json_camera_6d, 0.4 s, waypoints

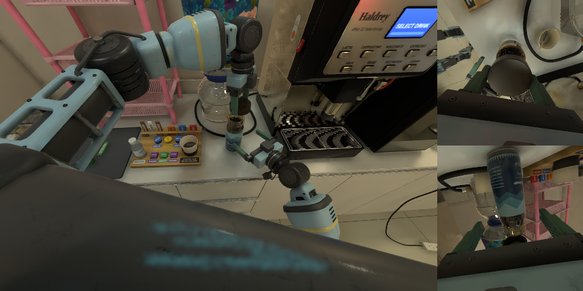R 114 -24 573, -55 -55 63, -83 46 -32, 110. L 77 -144 526, 6 67 74, 52 -65 55, 75. Base. Head 15 49. Camera 541, 0 -66 -75
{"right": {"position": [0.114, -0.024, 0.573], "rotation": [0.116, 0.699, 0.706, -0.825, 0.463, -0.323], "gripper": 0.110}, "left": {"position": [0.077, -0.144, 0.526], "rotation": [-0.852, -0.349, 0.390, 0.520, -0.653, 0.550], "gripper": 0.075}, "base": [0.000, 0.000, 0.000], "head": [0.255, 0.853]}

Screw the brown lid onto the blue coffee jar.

{"right": {"position": [0.110, -0.023, 0.581], "rotation": [0.069, 0.732, 0.678, -0.837, 0.412, -0.360], "gripper": 0.110}, "left": {"position": [0.074, -0.147, 0.532], "rotation": [-0.849, -0.409, 0.334, 0.528, -0.634, 0.565], "gripper": 0.068}, "base": [0.000, 0.000, 0.000], "head": [0.257, 0.852]}
